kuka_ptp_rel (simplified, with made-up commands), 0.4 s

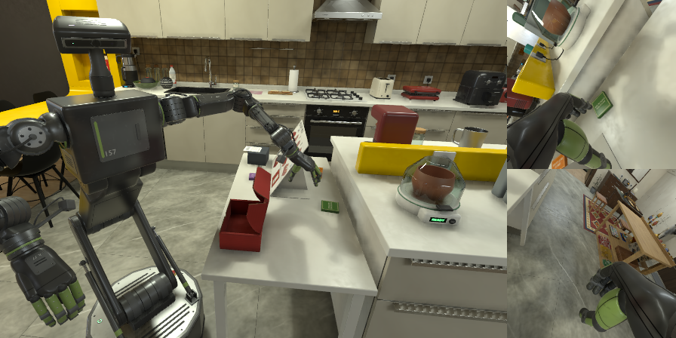R joints 12 73 -19 130 52 -65 36, 402 -295 887, 0 0 -100, 98 19 0, 33, tips 15 23 124, 21 71 125, 4 71 125, -12 72 121, -27 74 109. L joints 108 82 -126 99 49 -59 57, 448 553 873, -13 23 -97, -88 -47 1, 92, tips 15 7 125, 21 -101 126, 4 -101 125, -13 -101 122, -27 -98 106. Torso joints 394. Base. Camera 943 -332 1394, -59 68 -43, 75 67 2

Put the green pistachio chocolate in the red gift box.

R: PTP_REL {A1 -0.01, A2 0.09, A3 0.05, A4 0.05, A5 0.07, A6 0.01, A7 0.04}
R: GRIP(33.2)
L: PTP_REL {A1 -10.11, A2 -10.33, A3 3.09, A4 -20.08, A5 7.32, A6 11.51, A7 -4.99}
L: GRIP(92.3)
